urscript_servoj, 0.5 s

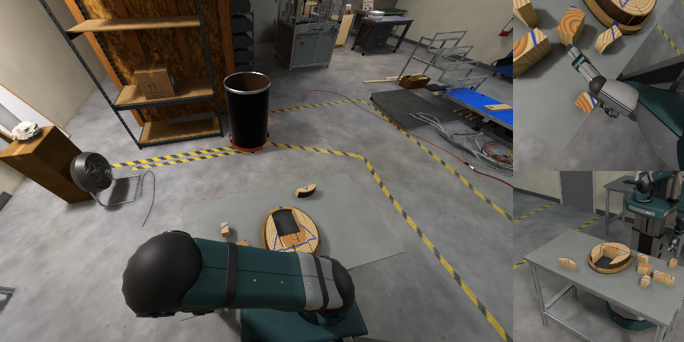R joints -85 48 132 0 171, 100 350 121, -5 60 -80, 6 -80 -60, 0, tips 115 52 48, 22 52 77, 5 52 79. Torso joints 847. Base. Camera 17 163 976, 65 -8 -76, -12 -99 0
servoj([-1.4851, 0.8365, 2.3010, 0.0021, 2.9801])
rq_move(255)
set_thumb([0.115, 0.052, 0.048])
set_index([0.022, 0.052, 0.077])
set_middle([0.005, 0.052, 0.079])
set_torso([0.847])
set_base([0.000, 0.000, 0.0000])

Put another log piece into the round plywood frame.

servoj([-1.5681, 0.9951, 2.1386, 0.0084, 2.9811])
set_thumb([0.116, 0.050, 0.046])
set_index([0.022, 0.053, 0.077])
set_middle([0.005, 0.053, 0.080])
set_base([0.000, 0.000, -0.0002])
